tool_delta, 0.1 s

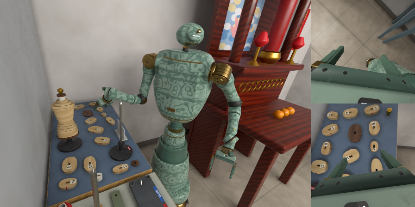R -368 560 1083, -47 76 45, 67 -2 74, 99. L 461 752 703, -25 87 -43, -87 0 49, 110. Base. Camera 1485, 3 42 91, 100 -8 0

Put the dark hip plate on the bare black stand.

R524481547494504508500 L500500500500500500500 B500500500
